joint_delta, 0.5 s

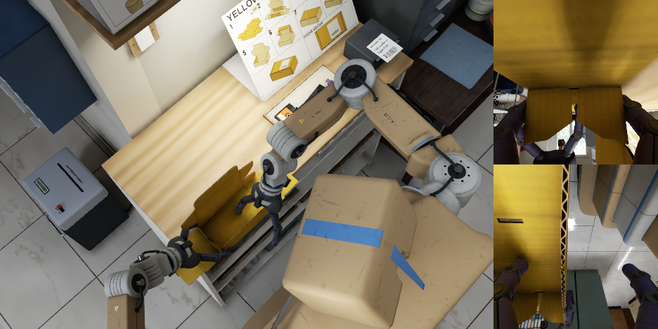R joints 88 17 -110 102 -44 1 -9, 327 -19 25, -9 46 -89, -100 -3 9, 117, tips 0 -67 147, 0 66 147. L joints 51 37 -64 87 -55 11 -55, 390 83 22, -1 -79 -61, 100 -1 0, 99, tips 0 57 148, 0 -58 149. Torso joints 482. Base. Camera -8 224 1347, 33 -24 -91, -69 -72 -6

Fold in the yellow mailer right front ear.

R536615561599464540655467t500513499i500478499 L496504502507503495502485t500483501i500533499 B500500500
